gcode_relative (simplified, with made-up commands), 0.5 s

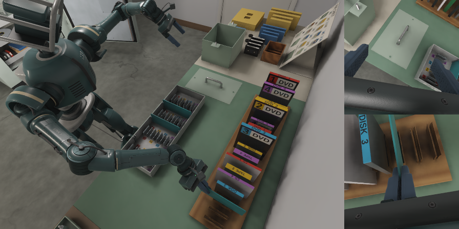R 729 -299 86, 60 -22 -77, -34 -94 0, 3. L 484 381 293, 70 0 -71, -1 -100 0, 110. Base. Camera 708 -553 892, -20 58 -79, 97 23 -7

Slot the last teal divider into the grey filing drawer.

T1 G91 G1 X-88.7 Y44.7 Z24.7 A0.4 B0.8 C0.0 S0.0
